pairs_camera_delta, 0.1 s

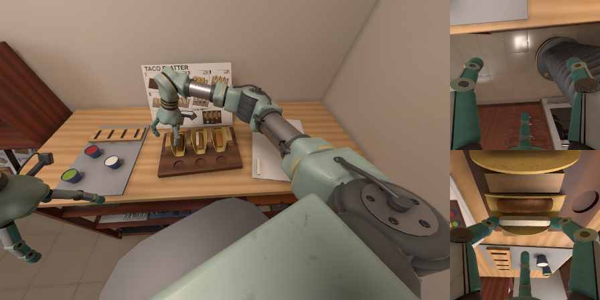R -241 -66 656, -26 64 72, -36 63 -69, 88, tips 0 -55 147, 46 28 147, -41 24 147. L -400 161 366, 0 64 77, 88 -37 31, 142, tips 0 82 147, 71 -41 147, -71 -41 147. Base. Head -29 50. Camera 554, 0 -64 -77

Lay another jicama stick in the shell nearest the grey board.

R: position x=+1 y=+5 z=+6 rotation rx=+0.0 ry=-0.3 rz=-0.4 grip=-15 thumb thumb_x=+0 thumb_y=+3 thumb_z=+0 index index_x=-4 index_y=-3 index_z=+0 middle middle_x=+0 middle_y=+0 middle_z=+0 | L: position x=+0 y=+0 z=+0 | base forward=+0 left=+0 turn_left=+0.0
